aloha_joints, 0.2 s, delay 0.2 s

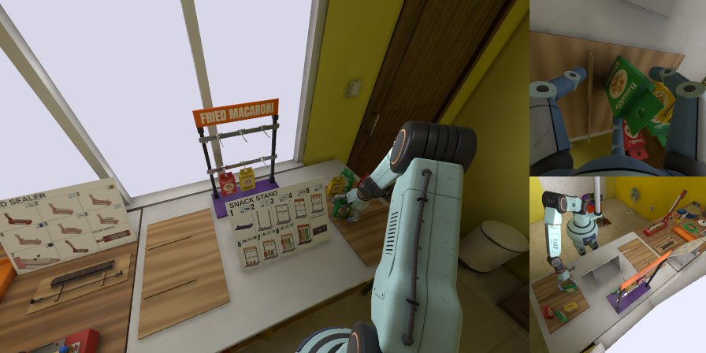R joints 44 47 96 41 24 -62, 457 -381 874, 33 -2 -94, 89 -31 32, 98, tips 0 -57 147, 50 28 147, -49 28 147. Torso joints 318. Base. Camera 48 180 1578, 70 -26 -66, -35 -94 0
[0.774, 0.819, 1.680, 0.723, 0.417, -1.087, 0.69, 0.000, -0.057, 0.147, 0.050, 0.028, 0.147, -0.049, 0.028, 0.147, 0.318, 0.000, 0.000, 0.000]

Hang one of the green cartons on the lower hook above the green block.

[0.774, 0.821, 1.681, 0.731, 0.413, -1.095, 0.59, 0.000, -0.058, 0.147, 0.040, 0.023, 0.147, -0.039, 0.022, 0.147, 0.318, 0.000, 0.000, 0.000]
